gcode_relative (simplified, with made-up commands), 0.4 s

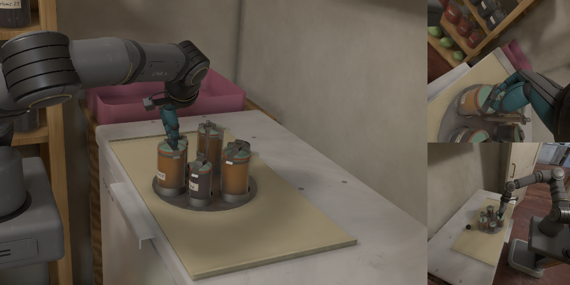R 423 59 127, 13 0 -99, 2 100 0, 7, tips 13 25 104, 13 51 105, 6 38 53. Base. Camera 71 -927 562, 38 84 -39, 92 -39 5

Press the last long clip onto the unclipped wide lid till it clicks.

G91 G1 X0.3 Y0.3 Z7.1 A0.0 B0.0 C0.0 S0.0
